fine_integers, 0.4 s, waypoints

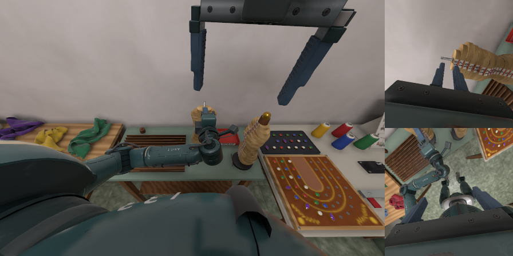R 288 15 1340, 0 0 -100, 0 -100 0, 110. L 516 106 1090, 94 33 -12, -11 -4 -99, 21. Base. Head 18 46. Camera 105 25 1432, 66 22 -72, 32 -95 0
28774,1507,134012,-31408,-3,2,11000,51561,10624,109022,-14533,10282,-9163,2115,0,0,0,3214,8048

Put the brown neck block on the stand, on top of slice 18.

28814,1558,134032,-31413,-1,0,11000,48486,16390,111213,-17578,12066,-7699,2115,-2,-1,0,3221,8045
